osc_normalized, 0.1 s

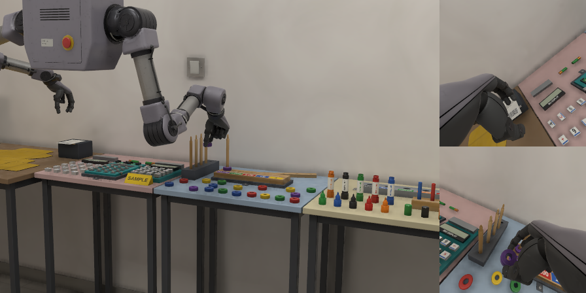R 450 -261 158, -6 29 -96, 100 5 -4, 17, tips 15 24 124, 22 68 125, 5 44 64, -12 41 58, -27 38 52. L 439 462 243, 0 0 -100, -100 0 0, 48, tips 15 -15 124, 23 -78 125, 5 -78 125, -11 -40 66, -27 -38 59. Base. Camera -1507 -1339 526, 87 46 -17, 47 -88 1

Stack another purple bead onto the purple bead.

[0.110, -0.036, 0.075, 0.000, 0.000, 0.000, 0.96, 0.000, 0.000, 0.000, 0.000, 0.000, 0.000, 0.000, 0.000, 0.000, 0.000, 0.000, 0.000, 0.000, 0.000, 0.000, 0.000, 0.000, 0.000, 0.000, 0.000, 0.000, 0.00, 0.000, 0.000, 0.000, 0.000, 0.000, 0.000, 0.000, 0.000, 0.000, 0.000, 0.000, 0.000, 0.000, 0.000, 0.000, 0.000, 0.000, 0.000]
